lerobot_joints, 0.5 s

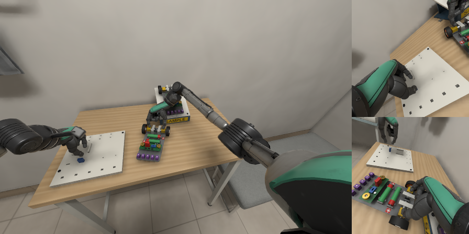R joints 60 24 -36 55 82 -83 -41, 582 -149 901, -29 17 -94, 51 86 0, 37, tips 16 11 124, 15 82 125, 6 43 75, -10 40 66, -21 39 59. L joints 60 53 -61 113 45 -69 44, 522 157 940, 2 -1 -100, -98 21 -2, 11, tips 15 -28 124, 15 -65 125, 7 -44 74, -10 -40 66, -22 -39 60. Torso joints 280. Base. Head -24 34. Camera 118 -35 1346, 70 -34 -63, -41 -91 4
{"right_j1.pos": 59.6, "right_j2.pos": 24.4, "right_j3.pos": -35.9, "right_j4.pos": 54.7, "right_j5.pos": 81.9, "right_j6.pos": -83.4, "right_j7.pos": -41.1, "right_grip.pos": 38, "right_thumb_x.pos": 15.9, "right_thumb_y.pos": 11.2, "right_thumb_z.pos": 124.3, "right_index_x.pos": 14.9, "right_index_y.pos": 82.4, "right_index_z.pos": 125.4, "right_middle_x.pos": 6.3, "right_middle_y.pos": 43.3, "right_middle_z.pos": 74.7, "right_ring_x.pos": -9.9, "right_ring_y.pos": 40.0, "right_ring_z.pos": 66.4, "right_little_x.pos": -20.9, "right_little_y.pos": 39.3, "right_little_z.pos": 59.2, "left_j1.pos": 59.5, "left_j2.pos": 53.1, "left_j3.pos": -60.5, "left_j4.pos": 113.0, "left_j5.pos": 45.5, "left_j6.pos": -69.0, "left_j7.pos": 44.3, "left_grip.pos": 12, "left_thumb_x.pos": 14.8, "left_thumb_y.pos": -28.2, "left_thumb_z.pos": 124.2, "left_index_x.pos": 15.4, "left_index_y.pos": -65.2, "left_index_z.pos": 125.0, "left_middle_x.pos": 6.6, "left_middle_y.pos": -43.7, "left_middle_z.pos": 73.8, "left_ring_x.pos": -10.0, "left_ring_y.pos": -39.8, "left_ring_z.pos": 66.3, "left_little_x.pos": -21.6, "left_little_y.pos": -39.3, "left_little_z.pos": 59.7, "t1.pos": 279.7, "forward.pos": 0.0, "left.pos": 0.0, "turn_left.pos": 0.0, "pan.pos": -24.0, "tilt.pos": 34.5}

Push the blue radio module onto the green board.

{"right_j1.pos": 59.0, "right_j2.pos": 24.2, "right_j3.pos": -35.8, "right_j4.pos": 53.9, "right_j5.pos": 82.0, "right_j6.pos": -82.7, "right_j7.pos": -42.2, "right_grip.pos": 38, "right_thumb_x.pos": 11.1, "right_thumb_y.pos": 11.3, "right_thumb_z.pos": 124.3, "right_index_x.pos": 15.3, "right_index_y.pos": 82.8, "right_index_z.pos": 125.4, "right_middle_x.pos": 6.3, "right_middle_y.pos": 43.3, "right_middle_z.pos": 74.8, "right_ring_x.pos": -10.1, "right_ring_y.pos": 41.0, "right_ring_z.pos": 66.0, "right_little_x.pos": -20.6, "right_little_y.pos": 39.3, "right_little_z.pos": 59.0, "left_j1.pos": 57.0, "left_j2.pos": 56.0, "left_j3.pos": -60.1, "left_j4.pos": 111.1, "left_j5.pos": 45.6, "left_j6.pos": -65.7, "left_j7.pos": 43.4, "left_grip.pos": 11, "left_thumb_x.pos": 14.9, "left_thumb_y.pos": -28.1, "left_thumb_z.pos": 124.2, "left_index_x.pos": 15.3, "left_index_y.pos": -65.4, "left_index_z.pos": 124.9, "left_middle_x.pos": 6.6, "left_middle_y.pos": -43.5, "left_middle_z.pos": 73.4, "left_ring_x.pos": -10.0, "left_ring_y.pos": -39.8, "left_ring_z.pos": 66.5, "left_little_x.pos": -21.4, "left_little_y.pos": -39.4, "left_little_z.pos": 59.6, "t1.pos": 279.3, "forward.pos": -0.1, "left.pos": 0.2, "turn_left.pos": 0.0, "pan.pos": -23.9, "tilt.pos": 34.5}
